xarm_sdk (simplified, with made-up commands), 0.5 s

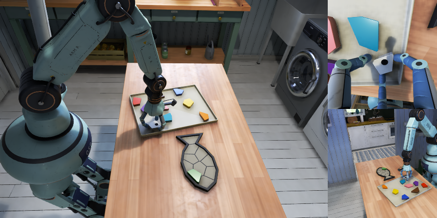R 350 141 823, 0 0 -100, -28 -96 0, 58, tips 0 -37 147, 32 19 147, -32 18 147. Base. Camera 356 -583 1604, 3 73 -69, 100 -2 3
arm.set_servo_cartesian([349.6, 141.2, 823.0, -179.9, 0.0, -16.0])
arm.set_gripper_position(347)
arm.move_thumb(0.0, -36.9, 146.9)
arm.move_index(32.0, 18.8, 146.9)
arm.move_middle(-32.1, 18.4, 146.7)
base.move(0.0, 0.0, 0.0)

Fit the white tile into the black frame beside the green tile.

arm.set_servo_cartesian([349.5, 141.2, 822.9, -179.9, 0.1, -16.0])
arm.set_gripper_position(210)
arm.move_thumb(0.0, -27.9, 145.1)
arm.move_index(23.9, 13.9, 145.1)
arm.move_middle(-25.6, 14.2, 144.9)
base.move(0.0, 0.2, 0.0)
